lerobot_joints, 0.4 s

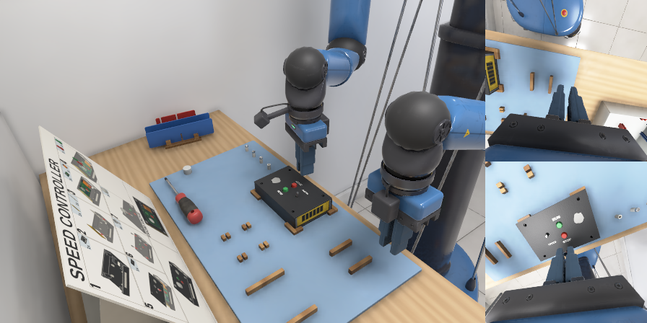R joints -32 -1 113 0 -112 -135, 367 -40 90, 0 -1 -100, -24 -97 1, 8. L joints -1 -5 118 0 -113 0, 391 213 95, 0 0 -100, 1 100 0, 12. Torso joints 730. Camera 774 460 566, -37 -73 -57, -85 52 -10
{"right_j1.pos": -31.7, "right_j2.pos": -1.3, "right_j3.pos": 113.0, "right_j4.pos": -0.4, "right_j5.pos": -111.8, "right_j6.pos": -134.6, "right_grip.pos": 8, "left_j1.pos": -0.6, "left_j2.pos": -5.2, "left_j3.pos": 118.1, "left_j4.pos": -0.2, "left_j5.pos": -112.9, "left_j6.pos": 0.2, "left_grip.pos": 13, "t1.pos": 729.7}

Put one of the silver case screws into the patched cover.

{"right_j1.pos": -38.2, "right_j2.pos": 2.5, "right_j3.pos": 108.2, "right_j4.pos": 0.2, "right_j5.pos": -110.8, "right_j6.pos": -160.4, "right_grip.pos": 0, "left_j1.pos": -0.6, "left_j2.pos": -5.2, "left_j3.pos": 118.1, "left_j4.pos": -0.1, "left_j5.pos": -112.9, "left_j6.pos": 0.2, "left_grip.pos": 13, "t1.pos": 729.7}
